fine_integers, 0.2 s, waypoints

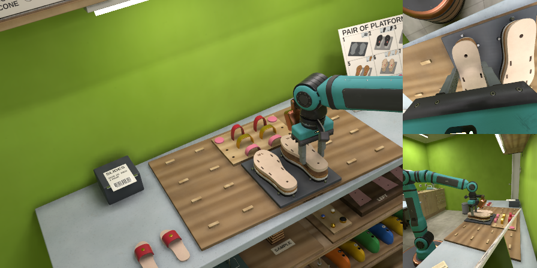R 557 -1 899, 0 0 -100, 40 91 0, 52. Camera 14 870 1746, 62 -53 -58, -71 -69 -13
55717,-77,89903,6482,30710,-50,5166

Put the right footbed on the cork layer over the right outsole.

55592,199,89661,6488,30726,1,4175
